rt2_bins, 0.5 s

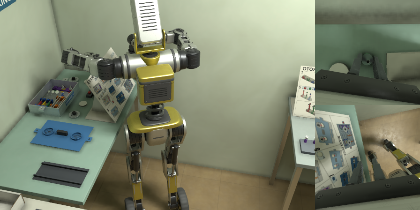R 301 40 1021, 0 0 -100, -40 -92 0, 26. L 567 251 845, 26 -22 -94, -65 -76 0, 29. Base. Camera -1438 293 2105, 78 -17 -61, -23 -97 -1

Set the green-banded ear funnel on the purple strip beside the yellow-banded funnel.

0 128 128 128 128 128 128 195 118 206 158 131 132 181 194 128 128 128
